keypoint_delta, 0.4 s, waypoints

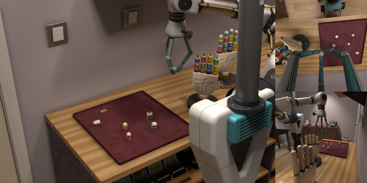R 141 654 1325, 0 100 0, -100 0 2, 13, tips 0 -12 198, 11 7 199, -11 7 199. Base. Camera 873, 0 49 87, 100 1 0

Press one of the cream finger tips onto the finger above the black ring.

R589444550487500493518500512t500512496i484490494m515491494 B500500500
